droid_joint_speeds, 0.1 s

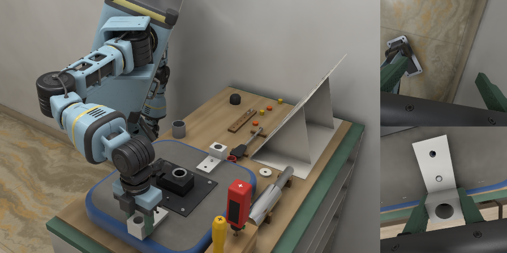R joints 114 120 -98 85 -90 84 -95, 143 -756 933, 0 0 -100, 87 -50 0, 45. L joints 21 10 -118 22 -4 -17 91, -24 279 340, -4 9 -100, 50 87 6, 110. Torso joints 447. Base. Camera 313 -1421 1648, -6 84 -54, 100 7 0

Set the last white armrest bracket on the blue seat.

[0.00, 0.01, -0.01, 0.01, 0.00, -0.01, 0.00, 0.69, 0.00, 0.00, 0.00, 0.00, 0.00, 0.00, 0.00, 0.00, 0.000, 0.000, 0.000, 0.00]
